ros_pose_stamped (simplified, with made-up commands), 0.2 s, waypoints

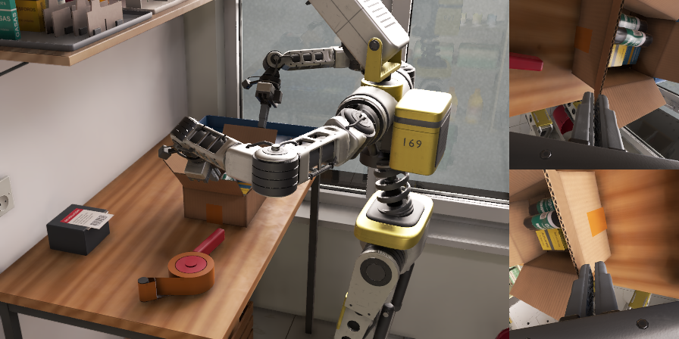R 450 -175 171, -8 57 -82, 11 -81 -58, 4. L 376 264 201, 5 -64 -77, 7 -76 64, 4. Base. Camera -324 1487 873, 39 -82 -42, -90 -43 0
right_pose: {position: {x: 0.4504, y: -0.1753, z: 0.1713}, orientation: {x: -0.951, y: -0.065, z: 0.020, w: 0.302}}
right_gripper: {position: 0.0045}
left_pose: {position: {x: 0.3765, y: 0.2635, z: 0.2011}, orientation: {x: 0.939, y: 0.042, z: 0.014, w: 0.342}}
left_gripper: {position: 0.0039}
base: {forward: 0.0000, left: 0.0000, turn_left: 0.000}

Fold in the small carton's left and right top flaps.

right_pose: {position: {x: 0.4469, y: -0.1485, z: 0.1635}, orientation: {x: -0.955, y: -0.065, z: 0.018, w: 0.289}}
right_gripper: {position: 0.0072}
left_pose: {position: {x: 0.3900, y: 0.2521, z: 0.1731}, orientation: {x: 0.937, y: 0.061, z: 0.025, w: 0.342}}
left_gripper: {position: 0.0069}
base: {forward: 0.0002, left: 0.0001, turn_left: 0.000}
